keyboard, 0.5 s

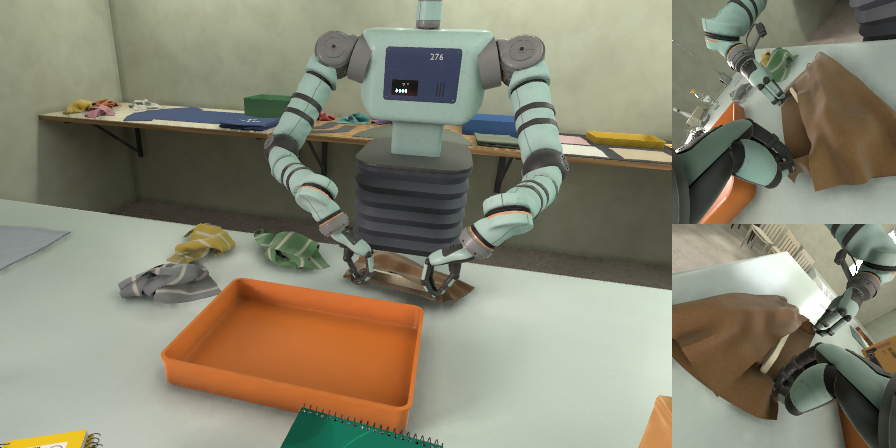R 61 459 847, 1 100 -1, 88 -1 -48, 0, tips 15 39 99, 17 48 103, 3 47 101. L 217 433 751, 0 100 -1, 97 -1 -25, 0, tips 12 -38 102, 17 -47 105, 2 -45 104. Base. Camera 470, 1 37 93, 100 -3 0

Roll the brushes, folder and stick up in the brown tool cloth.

R> d3 s2 z6 thumb -3 -22 11 index 1 16 8 middle 0 4 4
